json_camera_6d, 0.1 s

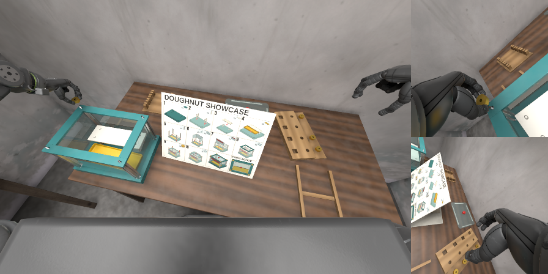R 410 -86 379, 0 52 85, -42 -77 47, 53, tips 12 7 105, 20 72 105, 5 72 105, -8 34 55, -18 33 51. L -508 -146 596, -1 52 86, -19 84 -51, 18, tips 12 -24 104, 20 -53 105, 5 -56 105, -9 -36 47, -18 -35 43. Base. Head 0 58. Camera 667, 0 -52 -85
{"right": {"position": [0.410, -0.086, 0.379], "rotation": [-0.905, 0.363, -0.220, -0.425, -0.773, 0.472], "gripper": 0.053, "thumb": [0.012, 0.007, 0.105], "index": [0.020, 0.072, 0.105], "middle": [0.005, 0.072, 0.105], "ring": [-0.008, 0.034, 0.055], "little": [-0.018, 0.033, 0.051]}, "left": {"position": [-0.508, -0.146, 0.596], "rotation": [0.981, 0.170, -0.095, -0.195, 0.839, -0.509], "gripper": 0.018, "thumb": [0.012, -0.024, 0.104], "index": [0.020, -0.053, 0.105], "middle": [0.005, -0.056, 0.105], "ring": [-0.009, -0.036, 0.047], "little": [-0.018, -0.035, 0.043]}, "base": [0.000, 0.000, 0.000], "head": [0.000, 1.018]}

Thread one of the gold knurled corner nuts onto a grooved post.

{"right": {"position": [0.410, -0.086, 0.378], "rotation": [-0.905, 0.363, -0.220, -0.425, -0.773, 0.472], "gripper": 0.053, "thumb": [0.012, 0.007, 0.105], "index": [0.020, 0.072, 0.105], "middle": [0.005, 0.072, 0.105], "ring": [-0.008, 0.034, 0.055], "little": [-0.017, 0.033, 0.050]}, "left": {"position": [-0.510, -0.137, 0.600], "rotation": [0.981, 0.170, -0.092, -0.193, 0.840, -0.507], "gripper": 0.003, "thumb": [0.014, -0.038, 0.100], "index": [0.019, -0.046, 0.103], "middle": [0.006, -0.049, 0.103], "ring": [-0.009, -0.036, 0.047], "little": [-0.017, -0.034, 0.044]}, "base": [0.000, 0.000, 0.000], "head": [0.000, 1.018]}
